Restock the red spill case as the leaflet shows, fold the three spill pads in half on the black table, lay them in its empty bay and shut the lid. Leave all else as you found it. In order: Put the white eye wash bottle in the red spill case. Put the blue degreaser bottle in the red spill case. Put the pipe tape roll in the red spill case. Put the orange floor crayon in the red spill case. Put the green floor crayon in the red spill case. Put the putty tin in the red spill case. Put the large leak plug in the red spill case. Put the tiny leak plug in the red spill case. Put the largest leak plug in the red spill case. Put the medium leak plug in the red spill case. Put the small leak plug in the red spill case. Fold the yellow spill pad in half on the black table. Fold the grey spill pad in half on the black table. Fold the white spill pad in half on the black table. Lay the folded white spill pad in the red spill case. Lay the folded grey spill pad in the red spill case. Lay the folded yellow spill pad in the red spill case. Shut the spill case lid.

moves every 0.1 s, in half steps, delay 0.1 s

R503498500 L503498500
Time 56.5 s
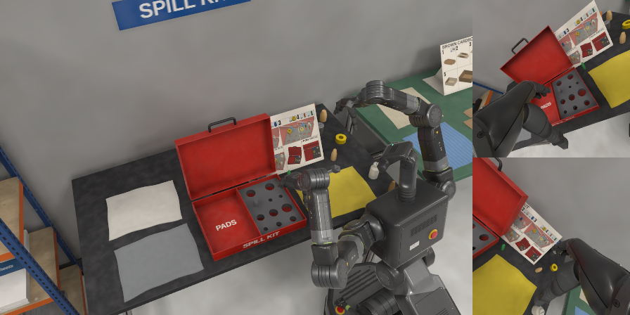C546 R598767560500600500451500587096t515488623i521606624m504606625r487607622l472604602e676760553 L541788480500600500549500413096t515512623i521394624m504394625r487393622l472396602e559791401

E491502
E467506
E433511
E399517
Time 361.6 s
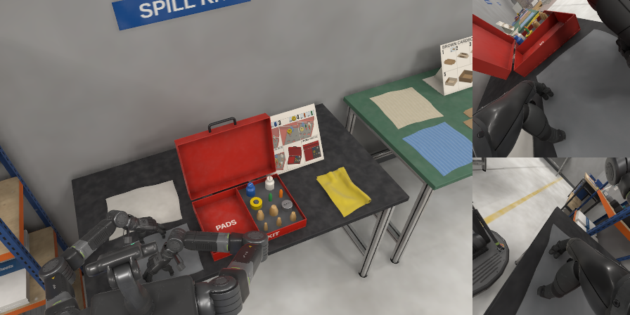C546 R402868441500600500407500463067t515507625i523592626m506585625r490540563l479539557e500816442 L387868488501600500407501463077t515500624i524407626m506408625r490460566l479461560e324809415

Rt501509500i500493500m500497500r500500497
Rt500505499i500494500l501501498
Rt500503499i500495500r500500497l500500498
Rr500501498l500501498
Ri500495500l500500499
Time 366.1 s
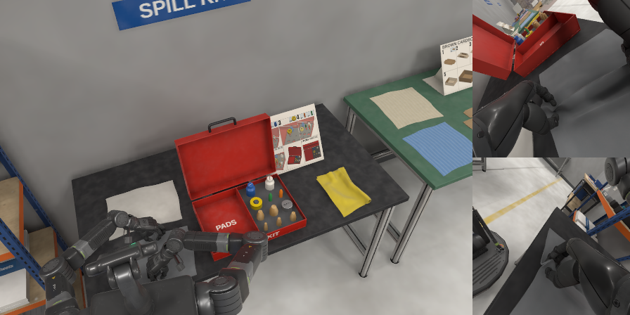C546 R401868441499600500407499462002t516542622i524560625m506557624r490543556l478542551e499816442 L387869488501600501407501463022t516465621i523438624m506417625r490460561l479460555e325810415

Lt499510504i501496502m500499501r500500505l500501505
L497506497t499507504i501498502
Lt499505503i501499502l500500505
L497508497t499500501i500502501
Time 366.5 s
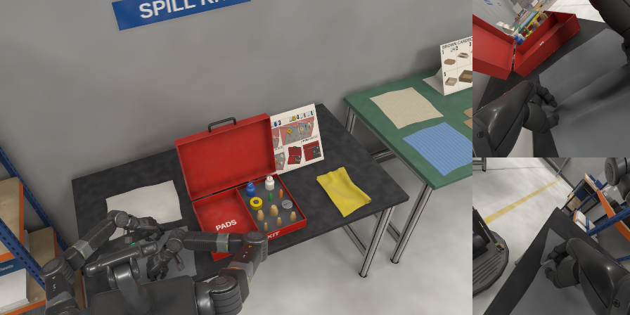C546 R401868441499600500407499462002t516542622i524560625m506557624r490543556l478542551e499816442 L387869488501600501407501463023t516467623i523439625m507419625r490460565l479462559e325810415

L497508497t499499501i500504501
L497508497t499498500i500505500
L497508497i500506499
L497508497t499496500i500502499
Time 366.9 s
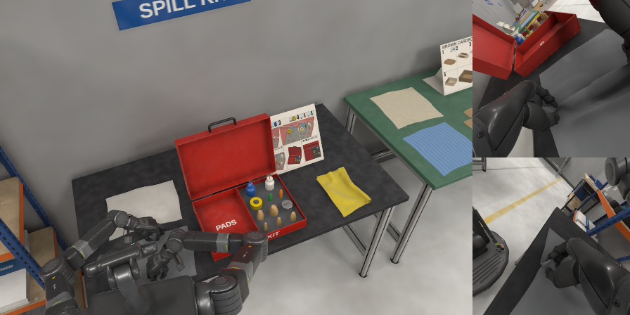C546 R401868441499600500407499462002t516542622i524560625m506557624r490543556l478542551e499816442 L387868488501600501407501462021t516466624i524440626m507418625r490460566l479461560e325809415

hold
hold
Lt500496500
R506506500 Lt500495500
L497506497
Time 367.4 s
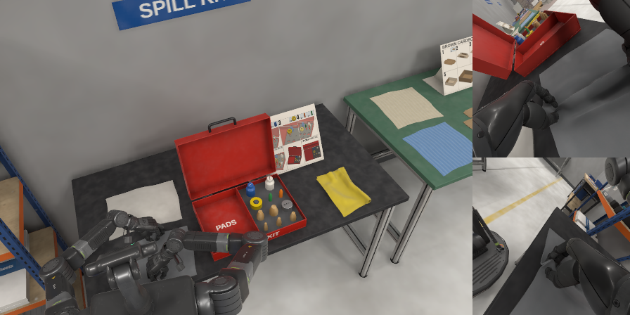C546 R401868441499600500407499462002t516542622i524560625m506557624r490543556l478542551e499816442 L387868488501600500407501462019t515463625i524440626m507417625r490460566l479461560e325809415

R506508500 Lt500494499
Lt500492498i500504499m500503500
Lt501486495i499507498m500507499r500499498l500500498
L501506498t502481492i498509497m500510498r500500497
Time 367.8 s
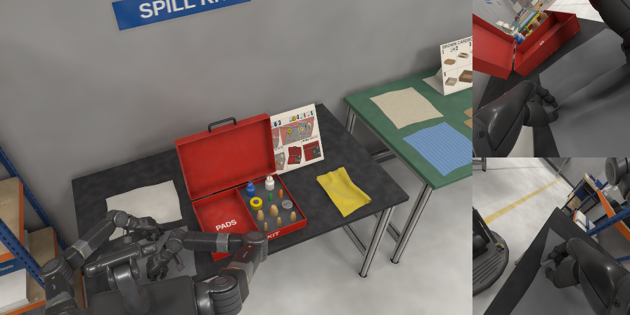C546 R401868441499600500407499462002t516542622i524560625m506557624r490543556l478542551e499816442 L386868488500600500407500462015t515460625i524442625m507417625r490460566l479461560e325809415

Lt502483493i498509497l501500497
Lm499506499r500500497l501499497
Lr500500497
Li499510497m500502500l500500498
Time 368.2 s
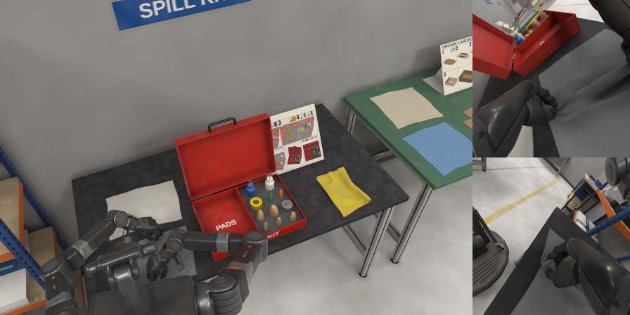C546 R401868441499600500407499462002t516542622i524560625m506557624r490543556l478542551e499816442 L386868488501600500407501463005t514455623i524442625m506426624r490460562l479460556e325809415

Lt503486494m500502500r500500497l500500498
Li498510497l500500498
Lt503486495m500502500r500499497l500499498
Ll500499498
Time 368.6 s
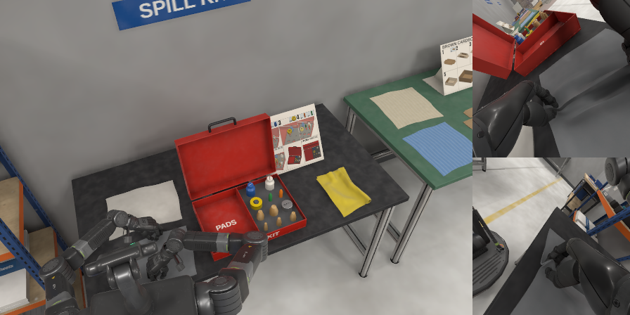C546 R401868441499600500407499462002t516542622i524560625m506557624r490543556l478542551e499816442 L386868488501600500407501462004t514454623i524443626m506427624r491460559l479460554e325809415

Lt503485495l500499498
R506504500 L501500496t503485494i498511496r499499499
R506498500 L501496496m500502499l500499499
R504492500 L500488496r499499499
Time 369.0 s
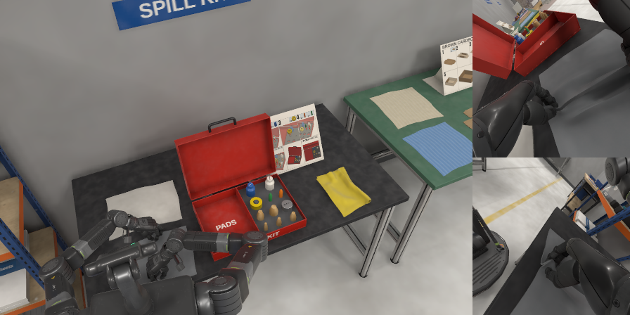C546 R402868441500600500407500462002t516542622i524560625m505557624r490543556l478542551e499816442 L386868487500600500407500462002t514453623i525443626m506428624r490459557l478459551e324809415

R503484499m500493497 L499480497r500499499
R501474498 L497470497m500501500
R499466497 L497464497r500499499
R499464497 L495462496
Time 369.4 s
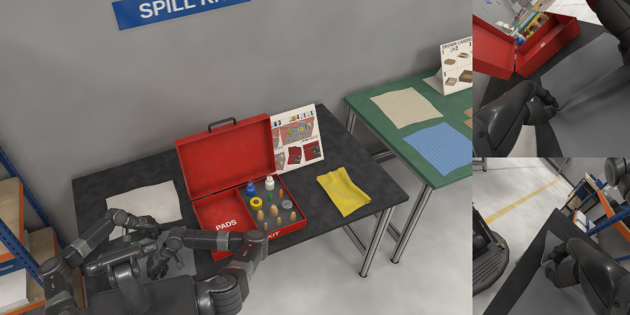C546 R402863441500600501407500463001t516542622i524560625m506556624r490543556l478542551e500815443 L386863487500600500407500463002t513452623i525443626m506428624r490458556l478458551e323807415

R499464497 L494462498
R497464497 L493462497
R493464495 L493464497
R489466494 L489466494
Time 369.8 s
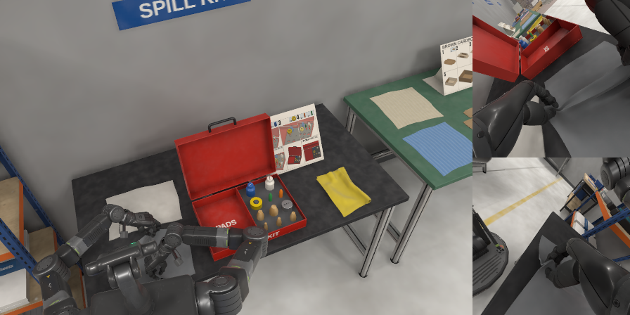C546 R401857441500600500407500463001t516542622i524560625m506556624r490543556l478542551e499812445 L384856487500600500407500463002t513452623i525443626m506428624r490457556l478458551e321805415

R488468493 L486468491
R484470492 L482468491
R482470491 L480468490
R482470491 L480470490
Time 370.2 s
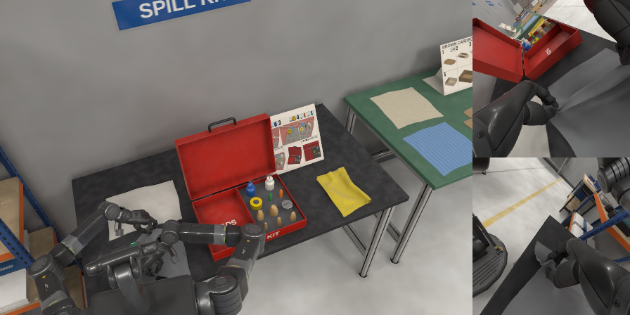C546 R398852440500600500407500462001t516542622i524560625m506556624r490543556l478542551e496810447 L381851485500600500407500462002t513452623i525443626m506428624r490457556l478458551e317802413

R482470491 L480470490e481480493
R482470491 L480470490
R482472491 L479470492
R482472491 L480470490
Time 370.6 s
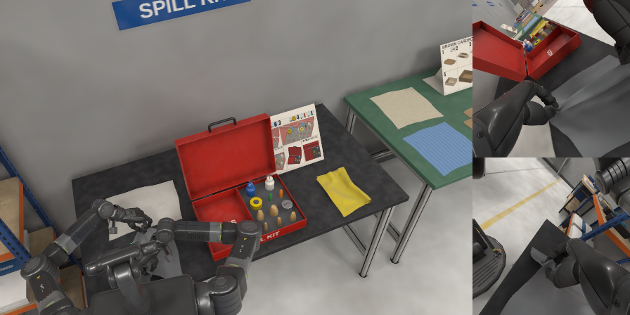C546 R394846438500600500407500462001t516542622i524559625m506556624r490543556l478542551e492808448 L377845484500600500407500463001t513452623i525443626m506428624r490457556l478458551e314799412

R482470491 L480472490
R482470491 L480470490
R481470488 L480470490
R482470491 L480470490
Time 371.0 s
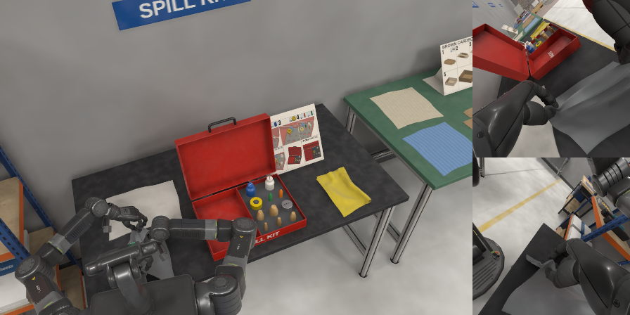C546 R390841436500600500407500462001t516542622i524559625m506556624r490543556l478542551e488806450 L373840482500600500407500462001t513452623i525443626m506428624r490457556l478458551e311797410

R482470491 L480470490
R482472491 L480470490
R482470491 L480470490
R482470491 L482470491
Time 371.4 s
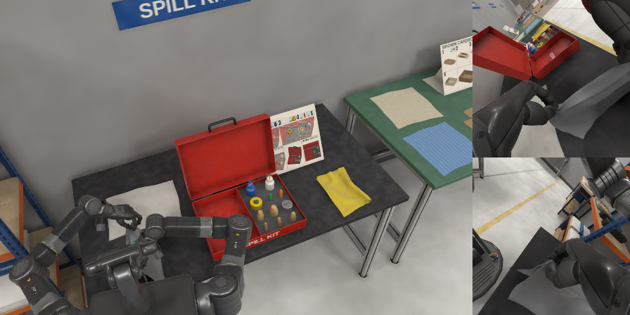C546 R387836435500600500407500462001t516542622i524559625m506556624r490543556l478542551e484804452 L369835481500600500407500463001t513452623i525443626m506428624r490457556l478458551e308794408

R484470492 L480470490
R485470490 L481470488
R485470490 L483470489
R482470491e476478508 L480470490
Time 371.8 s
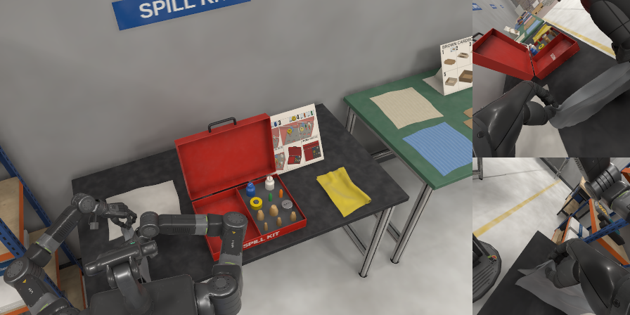C546 R383830433500600500407500462001t516542622i524559625m506556624r490543556l478542551e479801453 L365829479500600500407500462001t513452623i525443626m506428624r490457556l478458551e305792406

R482472491 L482470491
R484474492 L484472492
R488478491498500499500 L486476492
R491480495 L489482494
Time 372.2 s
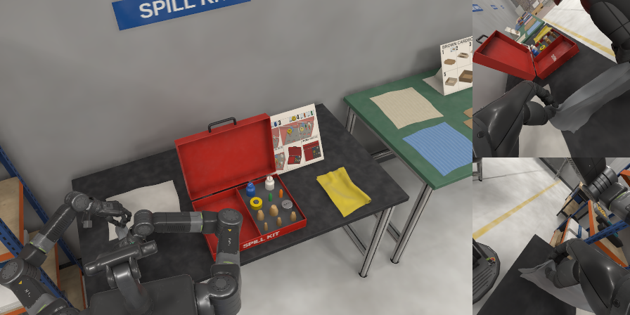C546 R380825432501600500407501462001t516542622i524559625m506556624r490543556l478542551e475797454 L361825477500600500407500462001t513452623i525443626m506428624r490457556l478458551e303790404

R495486496 L493486495
R499492497
R501496498 L501494498
hold
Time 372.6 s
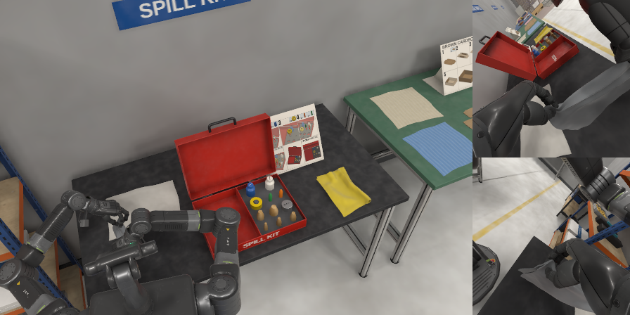C546 R379824432501600499407501462001t516542622i524559625m506556624r490543556l478542551e474797455 L360824477500600500407500463001t513452623i525443626m506428624r490457556l478458551e303789403

hold
hold
hold
R503498497
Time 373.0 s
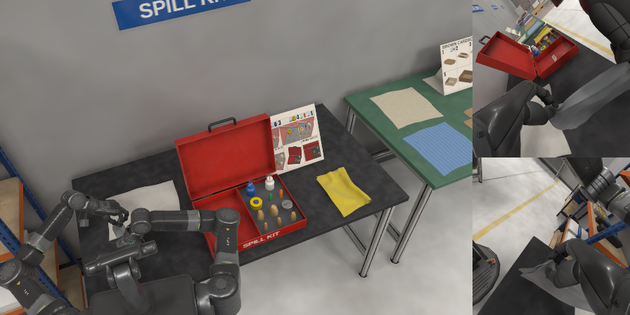C546 R379824432501600499407501462001t516542622i524559625m506556624r490543556l478542551e474796455 L360823477500600500407500463001t513452623i525443626m506428624r490457556l478458551e303789404

R505498498 L505498498
hold
hold
hold
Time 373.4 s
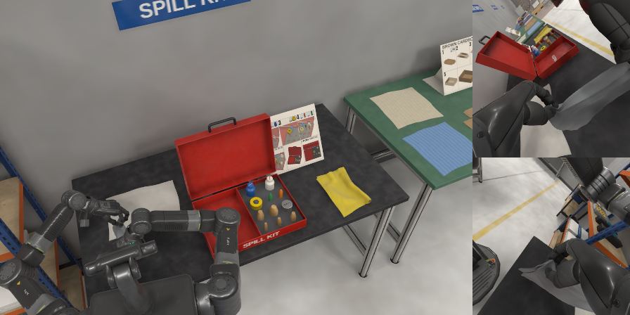C546 R379824432501600499407500462001t516542622i524559625m506556624r490543556l478542551e474797455 L361824477500600500407500462001t513452623i525443626m506428624r490457556l478458551e303789404

hold
hold
hold
hold
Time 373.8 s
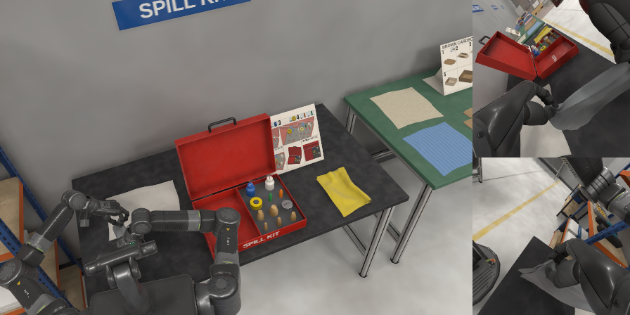C546 R379824432501600499407501462001t516542622i524559625m506556624r490543556l478542551e474797454 L361824477500600500407500463001t513452623i525443626m506428624r490457556l478458551e303789404

hold
hold
hold
hold
hold
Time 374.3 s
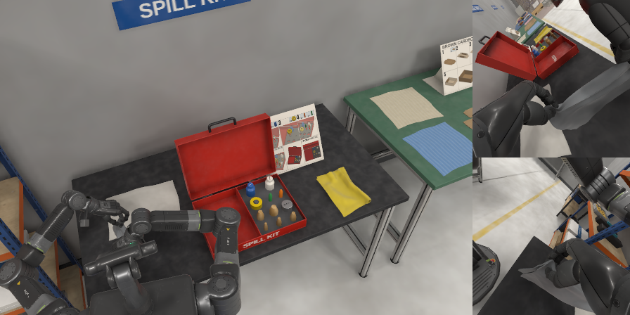C546 R379824432501600499407501462001t516542622i524559625m506556624r490543556l478542551e474797455 L361824477500600500407500463001t513452623i525443626m506428624r490457556l478458551e303789404

hold
hold
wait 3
R503502497 L503502499
R505508498 L504508500499500502500
